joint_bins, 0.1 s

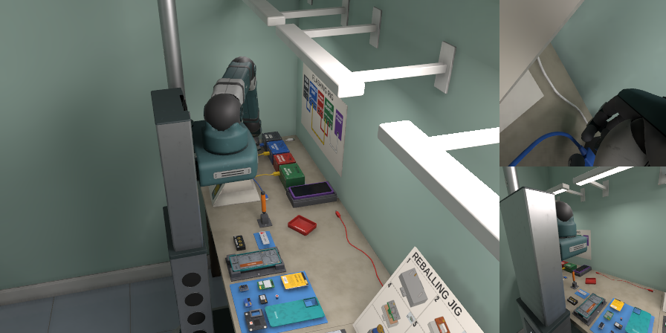R joints -68 82 72 -19 -29, 311 622 24, 34 8 -94, -1 100 8, 11, tips 18 29 106, 18 65 108, 7 44 70. Torso joints 826. Base. Camera -139 -1260 1095, 18 83 -52, 97 -23 -3

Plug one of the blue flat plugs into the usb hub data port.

128 128 128 128 128 26 128 130 128 128 127 128 128 128 128 128 128 128 128
